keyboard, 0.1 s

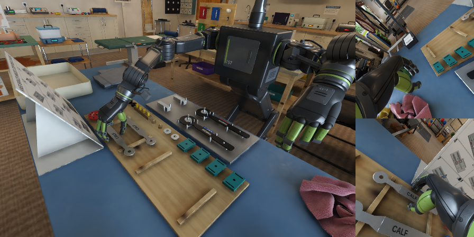R -214 413 511, -3 100 -2, -75 -3 -66, 39, tips 15 20 124, 24 74 126, 6 74 126, -10 40 66, -21 39 60. L 269 259 318, 1 100 -1, 75 0 66, 24, tips 15 -27 125, 24 -67 125, 6 -67 125, -10 -40 66, -21 -39 60. Base. Camera 440, 2 55 84, 100 -4 0

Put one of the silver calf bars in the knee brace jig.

R> f1
